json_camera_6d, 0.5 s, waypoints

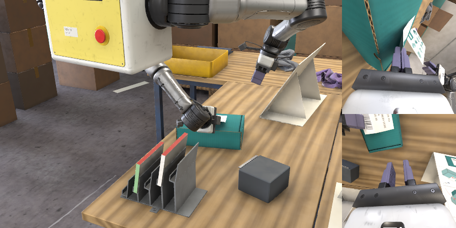R 331 -133 1452, -31 86 41, 24 -34 91, 22. L 164 27 1424, 47 9 88, 8 -100 6, 0. Base. Camera 1535, -3 -92 -40
{"right": {"position": [0.331, -0.133, 1.452], "rotation": [-0.918, -0.384, 0.102, 0.243, -0.341, 0.908], "gripper": 0.022}, "left": {"position": [0.164, 0.027, 1.424], "rotation": [-0.879, -0.041, 0.475, 0.079, -0.995, 0.059], "gripper": 0.000}, "base": [0.000, 0.000, 0.000]}

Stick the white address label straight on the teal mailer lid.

{"right": {"position": [0.331, -0.134, 1.452], "rotation": [-0.918, -0.384, 0.102, 0.243, -0.341, 0.908], "gripper": 0.022}, "left": {"position": [0.164, 0.030, 1.424], "rotation": [-0.879, -0.042, 0.475, 0.078, -0.995, 0.057], "gripper": 0.009}, "base": [0.000, 0.000, 0.000]}
